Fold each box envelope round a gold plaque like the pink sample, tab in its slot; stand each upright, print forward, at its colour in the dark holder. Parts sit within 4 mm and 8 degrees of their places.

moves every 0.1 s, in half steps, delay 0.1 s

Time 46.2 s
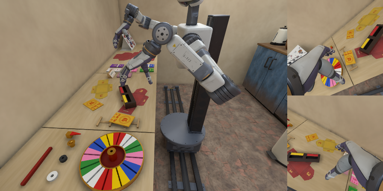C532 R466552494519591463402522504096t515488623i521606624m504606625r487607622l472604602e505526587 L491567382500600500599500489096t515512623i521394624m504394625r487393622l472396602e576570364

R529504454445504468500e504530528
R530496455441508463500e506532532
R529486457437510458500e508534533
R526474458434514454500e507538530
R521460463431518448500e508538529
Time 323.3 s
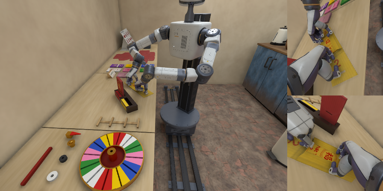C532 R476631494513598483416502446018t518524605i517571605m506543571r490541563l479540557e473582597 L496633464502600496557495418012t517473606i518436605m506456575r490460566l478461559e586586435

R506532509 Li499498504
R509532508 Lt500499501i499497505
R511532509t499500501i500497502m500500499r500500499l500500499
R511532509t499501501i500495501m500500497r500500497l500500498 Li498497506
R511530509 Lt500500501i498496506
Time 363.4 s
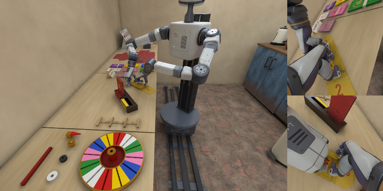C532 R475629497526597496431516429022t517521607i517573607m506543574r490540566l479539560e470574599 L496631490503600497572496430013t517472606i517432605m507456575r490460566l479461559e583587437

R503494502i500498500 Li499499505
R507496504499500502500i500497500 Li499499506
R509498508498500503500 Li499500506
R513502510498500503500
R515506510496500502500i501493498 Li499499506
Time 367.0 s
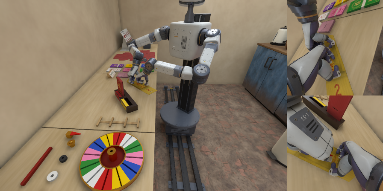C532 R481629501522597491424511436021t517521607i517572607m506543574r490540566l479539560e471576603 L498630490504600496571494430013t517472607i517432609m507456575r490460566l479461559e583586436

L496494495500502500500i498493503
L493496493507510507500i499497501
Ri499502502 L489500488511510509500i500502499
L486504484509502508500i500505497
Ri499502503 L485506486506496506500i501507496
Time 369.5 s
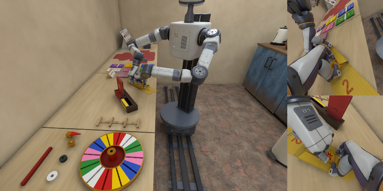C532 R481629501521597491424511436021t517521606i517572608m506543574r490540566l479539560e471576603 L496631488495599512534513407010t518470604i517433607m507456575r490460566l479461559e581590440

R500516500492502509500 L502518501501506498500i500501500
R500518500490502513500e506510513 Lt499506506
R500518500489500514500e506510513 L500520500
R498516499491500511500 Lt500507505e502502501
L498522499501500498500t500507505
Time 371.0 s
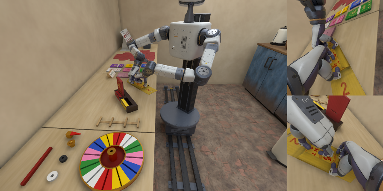C532 R481630501517598487422505437021t516521607i517572607m506543574r490540566l479539560e472577604 L495629488494600508560510421016t517476609i517434607m507456575r490460566l479461559e586589436

R502512504502500497500i499501502 Lt500497498
hold
hold
R502510501506500494500t500500499i499501502 L500510500502494501500
R502510501507500493500 L500518500503490502500
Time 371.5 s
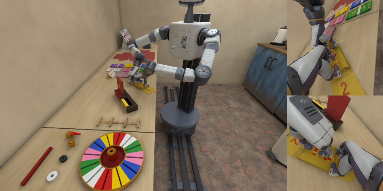C532 R481630501518598487423505437021t516522607i517572607m506543574r490540566l479539560e472576604 L495629488494599508561510421012t517472606i517434607m507456575r490460566l479461559e586589436

R502510501507500493500i499501503 L503522499
Rt501500500 L500520500502502501500
L502520501500512500500
L501522503498522499500
L501520503499530497500
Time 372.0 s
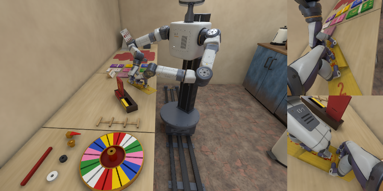C532 R481629501520597489423509437022t517522606i516573608m506543574r490540566l479539560e471576603 L495631488493599509560512421011t517471604i517434607m507456575r490460566l479461559e587590437

L502518504501536498500e475496510
Ri500500501 L503518502503538499500
Ri500499501 L505518503503538499500t500502504
L505518503501534498500t500503504
L505518503501530498500
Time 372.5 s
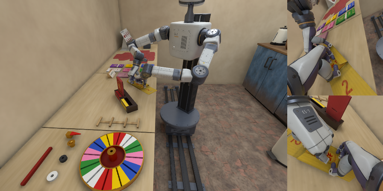C532 R481629501520597489423509437021t517521607i517573608m506543574r490540566l479539560e471576603 L496631489496599511534511407010t518470604i517434607m507456575r490460566l479461559e580588439

R502514501500500500500 L505520503501526498500t500504505
R501516503498500503500 L506520501501522498500t499504506i500500501
R501518503492500509500 Lt499505506
R501518503489500514500 Lt499506506
R502518501490500513500
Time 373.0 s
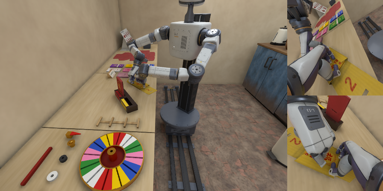C532 R481630501514598484422501437021t517521607i517572608m506543574r490540566l479539560e473578605 L497631489498599511519511402010t518470605i517434608m507456575r490460566l479461559e577587441

R502516501494500506500 L502520501t499507506
Rt499500500 L500520500503496499500t499508506
L498520499503488499500
L498518496504478498500t500507505
R498514499504500498500 L496516495506468499500t501507505i500500499
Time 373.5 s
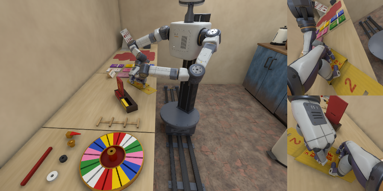C532 R481630501509598480423494437020t517523606i517572608m506543574r490540566l479539560e473579607 L497631489497599511522511403011t517471606i517434608m507456575r490460566l479461559e578588441

R498512499508500491500t499498501i500501501 L493508496504462500500t501508505
R500510500512500484500 L494500494503460499500e533502481
R500508500513500482500 L494494494499462497500
R500508500514500485500 L496490495496466495500t501506502
L498490496495478497500t501503500
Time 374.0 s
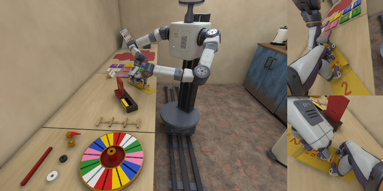C532 R481630501517598486422504437021t516522607i517571607m506543574r490540566l479539560e472577604 L495629488494599510553511416016t517477611i517434607m507456575r490460566l479461559e585588436

Ri499502502 L497494498498490499500t500497497
Lt500495496
Rt500499500 Lt500494496
hold
Ri499503502 Lt500498499
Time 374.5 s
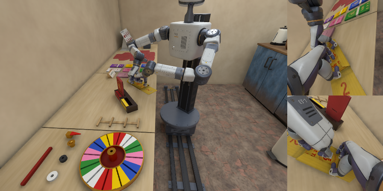C532 R481629501518598488422507437021t516522607i517571607m506543574r490540566l479539560e472577604 L495628488495600508559510420013t518473607i517434607m507456575r490460566l479461559e586587436

hold
L500506500503498502500
R501512503502500497500 L500514500509498508500
R501510503 L501520498511498509500
R502506501500500500500e497492501 L501522498
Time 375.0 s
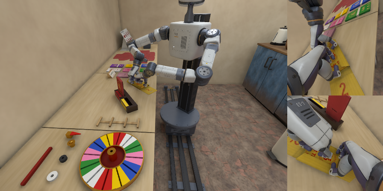C532 R481629501519598488423507437021t516522606i517572607m506543574r490540566l479539560e472577604 L495630488491599512559515421012t518472606i517434607m507456575r490460566l479461559e587589436

R502502501499500502500i499503503e499496502 L498518499
R502500504498500503500t501499500e501500506 L497516501
R504500505496500502500 L499516502t499501502
R507502504
R508504505501500498500t500498501i500499499
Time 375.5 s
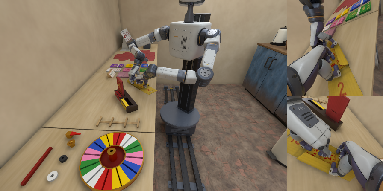C532 R482629502516598486422504437021t517523606i516575610m506543574r490540566l479539560e472576605 L495631488490599513560516421011t518471604i517434607m507456575r490460566l479461559e589591436

R508504505t500497501 Lt499502503
R505506503506500494500i500498498 Lt499503504
R503508502509500489500
R500506500509500489500t500496502 L498514499t499503505
L498512499t499504505
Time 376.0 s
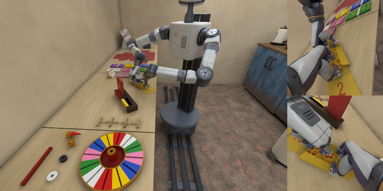C532 R483629503522597491423511438020t517523606i517573608m506543574r490540566l479539560e471576604 L495631488490599513559516421010t518471605i517434607m507456575r490460566l479461559e589591436

R498506499i500499500 L498508499
R498506499t501496502 L497500501499500497500t498505504
R497506498 L498492499496498495500
R496506495 L498484499494496494500
R493506493501498498500t500497500 L507482488495496497500
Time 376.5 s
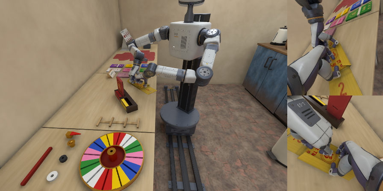C532 R483629502522597491423512438021t517521607i517571607m506543574r490540566l479539560e471576604 L495629488492599511561513422014t516474609i517434607m507456575r490460566l479461559e588590436

R487504490i499502501 L522486472497496498500t501498498
R483504485500496500500 L540492447498496499500t501497497
R481504481500496500500 L552496429498494499500
R478504482500496500500t500501499i499504501 L553500415499494497500
R477504481500496500500t500502500 L546508411498494496500e562484473
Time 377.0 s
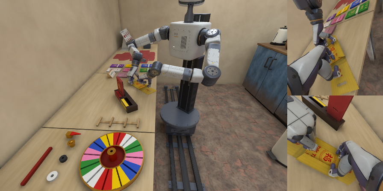C532 R480629499523597492425512435023t517519607i517570607m506543574r490540566l479539560e471576602 L504627476493599508564510424012t517472607i517434607m507456575r490460566l479461559e596587431

R477504481t500503500i499504502 L535512418497494498500e549484479
R478504482501496498500 L523512432497494498500
R482502484 L513510456
R484502488500498500500 L504506479
R489502491500498500500
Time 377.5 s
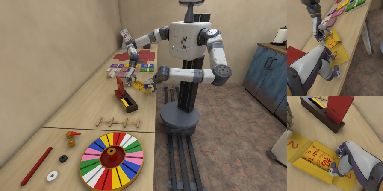C532 R475630495523597493427512433021t517522607i517573608m506543574r490540566l479539560e470575598 L511629460494600506568508427012t517472607i517434607m507456575r490460566l479461559e607584426

R495502497
hold
Ri500498499
R500500500
hold
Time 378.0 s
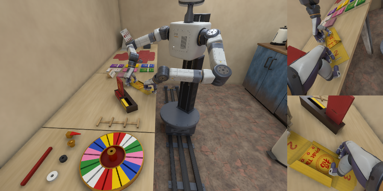C532 R474630495523597493427512433022t517522607i516574608m506543574r490540566l479539560e470575598 L510629460495600506567508427012t517472607i517434607m507456575r490460566l479461559e607584426

hold
R503498492496510507500
R505494484490518513500e502508489
R508492476484516518500e503512488
R503492476483508520500
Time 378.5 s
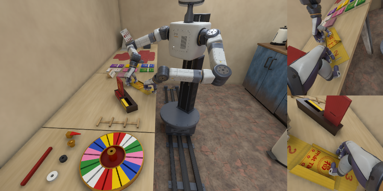C532 R474629492517598487422505438021t517522607i517572608m506543574r490540566l479539560e471576597 L510629460495600506567508427012t517472607i517434607m507456575r490460566l479461559e607584426

R499494478486502519500
R494496482489500514500
R488498485491500511500
R482498487495500508500
R481500486497500505500
